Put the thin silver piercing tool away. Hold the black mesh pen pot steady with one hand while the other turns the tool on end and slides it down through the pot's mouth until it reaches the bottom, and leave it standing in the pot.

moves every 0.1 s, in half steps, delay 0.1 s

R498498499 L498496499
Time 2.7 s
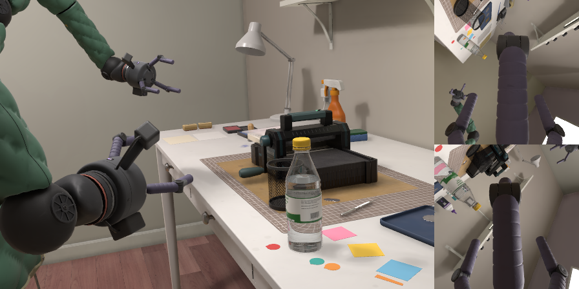C512 R474546421538508592408490538102e412463371 L464524594582519446557460572102e376446583

R498502499 L498500499
R498512499e503518499 L498512499e502516501
R497528501e502534501 L497528498e502534501
R497546501e502552501 L497548498e502552501
R497558501e503562499 L498558499e503562502
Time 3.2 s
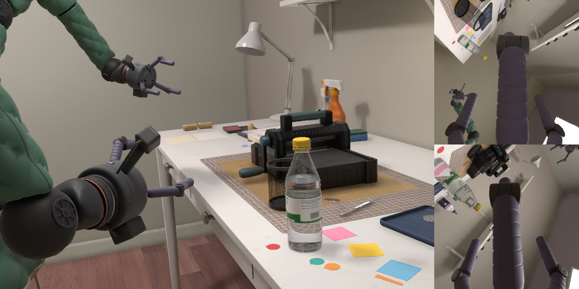C512 R474550421538509592408490538102e412467371 L464527594582520446557460572102e376450583

R497566498e507570497 L497566501e506568506
R497562498e506564499 L498560499e504562505
R498554499e504556498 L498552499e503556502
R498550499e503554499 L497550498e502554501
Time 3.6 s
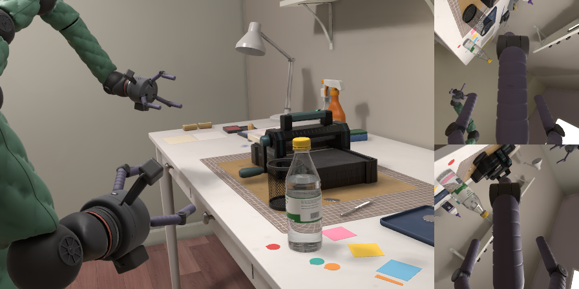C512 R474560421538508592408490538102e413478371 L464538594582519445557460572102e377460584

R498550499e502556501 L497552498e502556501
R497550501e502556501 L497550501e502556501
R498550499e502556501 L497550501e502556501
R498548499e502554501 L497548501e502554501
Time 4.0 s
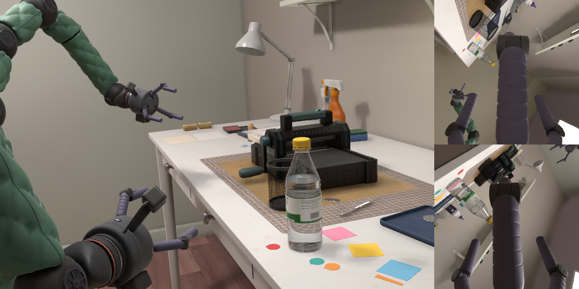C512 R474569421538508592408490538102e413487371 L464547594582519446557460572102e377470584

R498540499e499548502 L497540498e499548497
R497526498e496532502 L498524499e499536494
hold
hold
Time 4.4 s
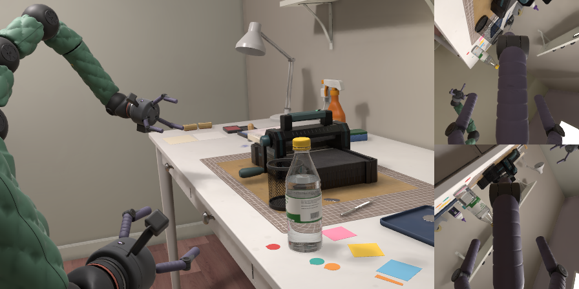C512 R474576421538509592408490538102e412493371 L464554594582519446557460572102e376476583

R497498501
hold
hold
hold
R508492514496498500460 L506494490503502499460
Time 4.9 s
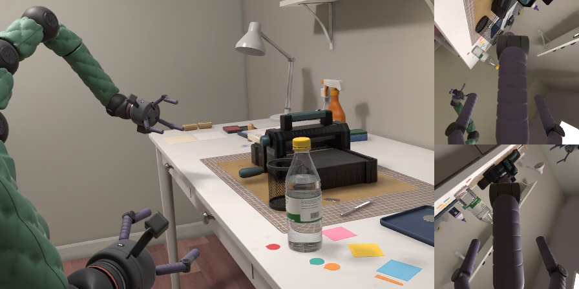C512 R474576421538509592408490538102e412493371 L464554594582519446557460572102e376476583

R519484530488494500460 L519492481506504501460
R540472558476490501460 L541486464513508501460
R556464577466486502500 L557482453517510503500
R567458593460484501460 L568478443521514504460
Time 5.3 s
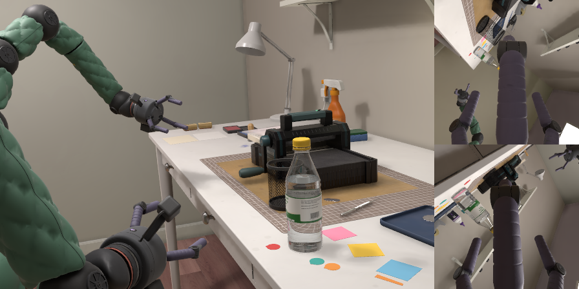C512 R479573429533519593406493535084e414487377 L470552589579523444560457567078e378475581

R572454599456484499460 L571480438522514502460
R575454599455484496460 L571480436524516503475
R575456599457484494460 L571482436525516501500
R579458596456486491460 L571484436525518501500
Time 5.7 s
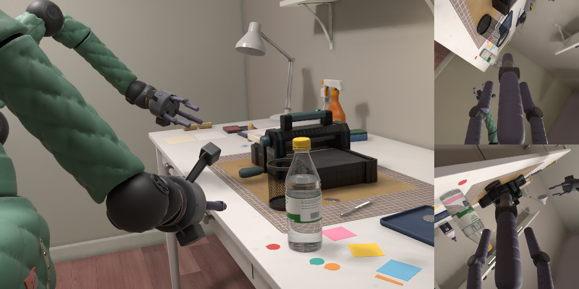C512 R492566446524541588403502526053e416478390 L482550579574533441567450555037e383472577

R581460597457486490468 L570488433525518501500
R585462595457486485500 L570490433525520501500
R586466596458486481500 L568492432527522502500
R588470593458488476500 L566496432527522502500
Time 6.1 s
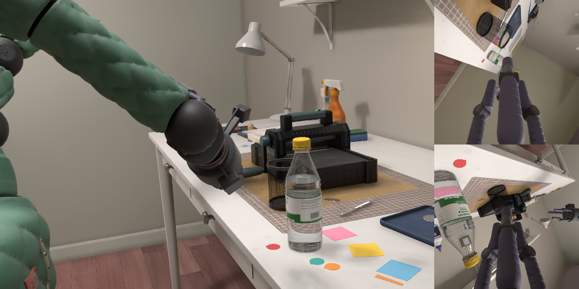C512 R508560464521563575402516513021e422474402 L496548567565544438574443537037e390472573

R589474591460490473500 L564500431525524501500
R590478589461490471500 L560504434525524501500
R593484586462490470500 L559506435525524501500
R594490584463490468500 L554510437523526500500
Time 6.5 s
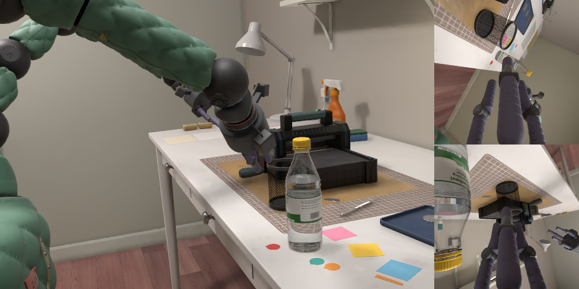C512 R524557479527574561406534502021e429476415 L507550556555554436578440517037e399474570

R595498578466492467500 L549514436523526500500
R596508574466492467500 L545518439523526500500
R596518569465494466500 L541520441522526502500
R599532564465494466500 L538526443521528501500
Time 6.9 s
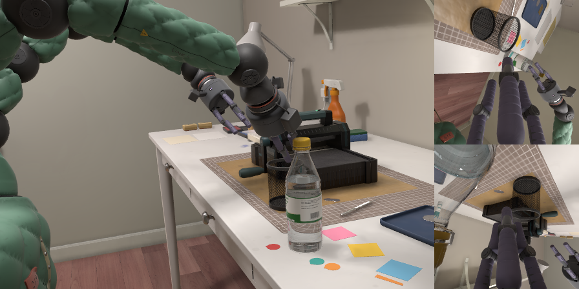C512 R538558491537579549413548490021e437483430 L514553547546562436580440499037e408477566

R598546559465494466500 L535528444521528501500
R597566549466496467500 L531534446521530501500
R593582537468496468500 L527536446520530503500
R582596523472498473500 L522538450518530502500
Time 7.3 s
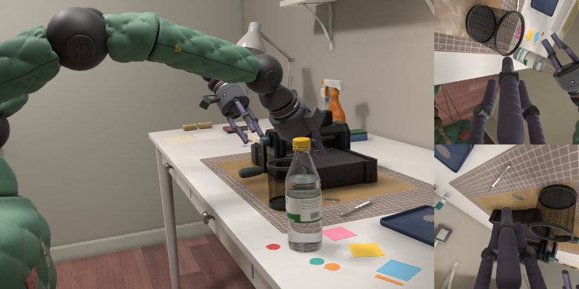C512 R555567501551579535423560477021e446498444 L520559539534569437579442479037e418483562

R571598511476498478500 L517538454515528502500
R551586501483500485500 L512532462513522501500
R532564494489500491500 L505524473509516501500
R515538491 L502510485
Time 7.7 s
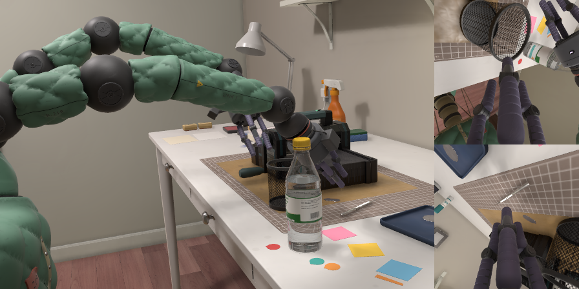C512 R565581503558577527430564469021e451515452 L523565532525575438575445463037e425489558

hold
hold
hold
hold
hold
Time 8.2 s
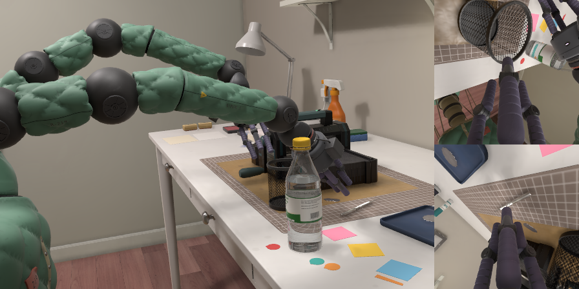C512 R566584503559577526430564469021e451518453 L523566532524575438575445462037e426489557

hold
R493496496 L495494497
R493494493 L496492495
hold
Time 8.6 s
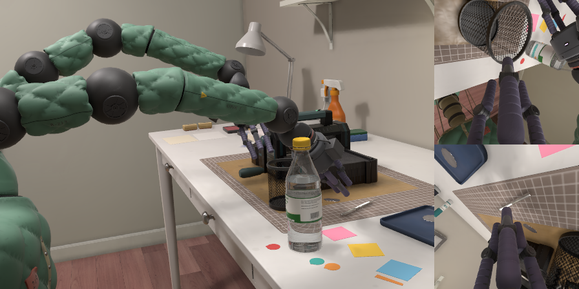C512 R566584502559577526430564469021e451517452 L523565532524575438575445462037e426489557

R494494494 L496494495
hold
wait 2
R498502499500496500500 L500504493
R500512500500492500500 L503512488
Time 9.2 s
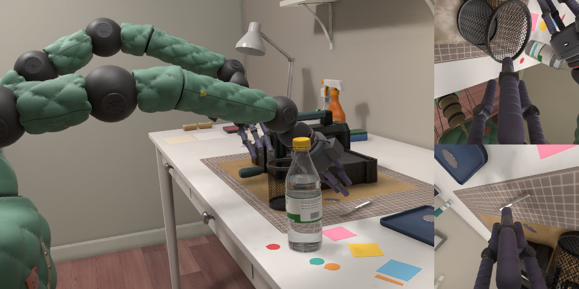C512 R566584502559577526430564469021e451517452 L523565531524575438575445462037e426489557

R502532501499490502500 L509526478
R503546502499490502500 L512534470
R500550500499492502500 L511536467
R498542499 L507532469
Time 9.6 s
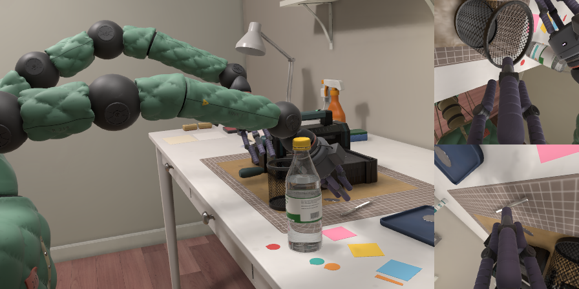C512 R567590503556578529431563464021e453525453 L525570528524575438575445462037e429492556

R498530496 L506528471
R495526497 L506528471
R495522497 L504524474
R495514497 L504516482
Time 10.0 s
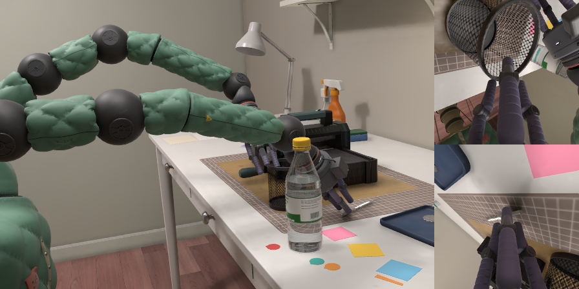C512 R567596503556578529432563463021e453529453 L526575524524575438575445462037e431495554

hold
L499502494
hold
hold
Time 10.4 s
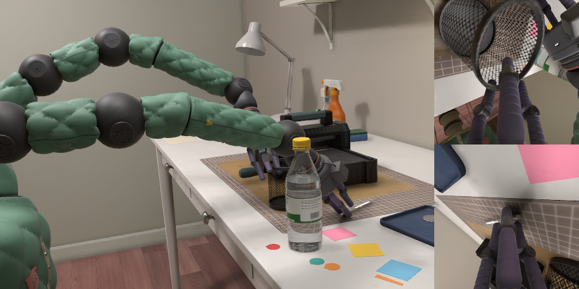C512 R567597503556577530432563464021e453529453 L527577522524575438575445462037e432496553

hold
hold
R495506497500500500479 L497496498502502501472
R495510497
hold
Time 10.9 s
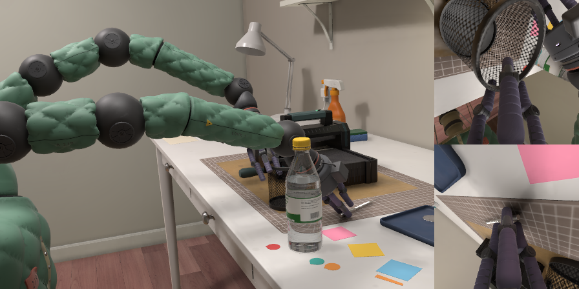C512 R567597503556577530432564464021e453529453 L527577522523576439575446461035e432496553

L499496497500500500500
hold
hold
hold
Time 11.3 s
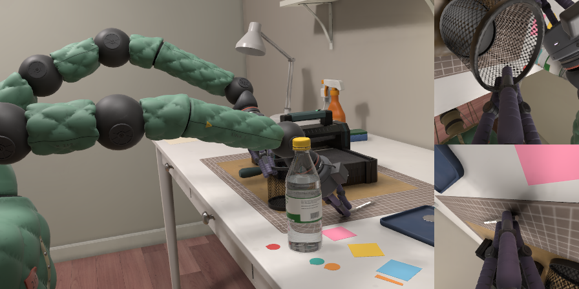C512 R567597503556577530432564464010e453530453 L527577522523576439574446461010e432496553

hold
R492514497
hold
hold
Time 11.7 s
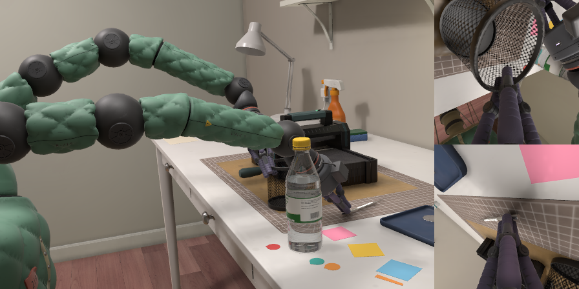C512 R567597503557577530432564464002e453529453 L527577522523576439574446461010e432496553

hold
R494502499500498504519
R495492497499498506500
R494488494496496510500
R491490492494494510500
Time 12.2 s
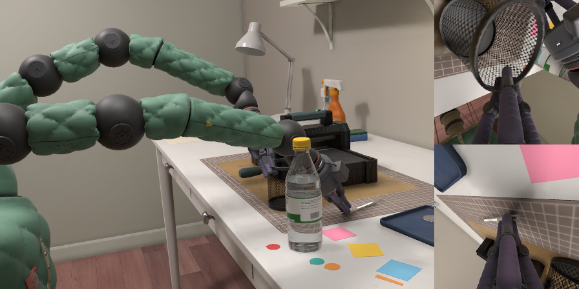C512 R567596503554579530431562463014e453532454 L527577522523576439574446461010e432496553

R491494492
R489504495497496505500e494578525
R489512495e496556514
R489516495e499534506
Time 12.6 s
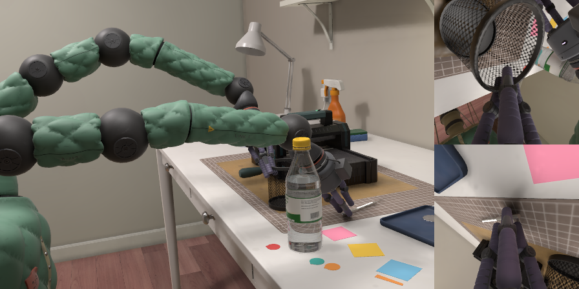C512 R567596502550581529430558460021e453541458 L527577522523576439574446461010e432496553

R490512494e500504496
Re500502496
hold
hold
